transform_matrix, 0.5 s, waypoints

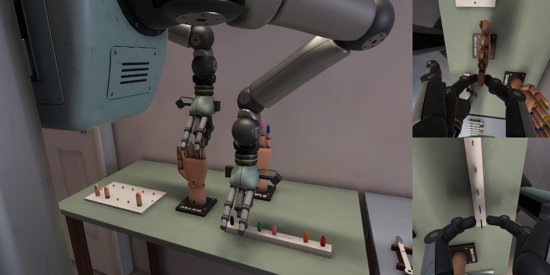R 362 -199 67, -8 0 -100, -100 1 8, 17, tips 0 -18 129, 23 102 129, 0 16 131, -23 102 129. L 455 -34 233, -9 3 -100, 99 -4 -9, 6, tips 0 12 143, 23 -84 143, 0 -11 146, -23 -78 145. Base. Camera -251 -394 473, 86 43 -27, 43 -90 -5
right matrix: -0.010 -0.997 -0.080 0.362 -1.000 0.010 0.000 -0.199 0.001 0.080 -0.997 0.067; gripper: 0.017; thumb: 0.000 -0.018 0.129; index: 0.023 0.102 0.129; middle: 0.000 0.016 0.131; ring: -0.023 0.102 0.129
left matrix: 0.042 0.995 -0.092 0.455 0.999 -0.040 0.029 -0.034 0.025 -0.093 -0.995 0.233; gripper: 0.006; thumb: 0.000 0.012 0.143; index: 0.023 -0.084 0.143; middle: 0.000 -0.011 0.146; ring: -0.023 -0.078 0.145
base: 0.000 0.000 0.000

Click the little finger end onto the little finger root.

right middle: 0.000 0.017 0.131; ring: -0.023 0.103 0.129
left matrix: 0.043 0.995 -0.092 0.455 0.999 -0.040 0.029 -0.034 0.025 -0.093 -0.995 0.226; gripper: 0.000; thumb: 0.000 -0.019 0.124; index: 0.023 -0.089 0.140; middle: 0.000 0.037 0.104; ring: -0.023 -0.079 0.145
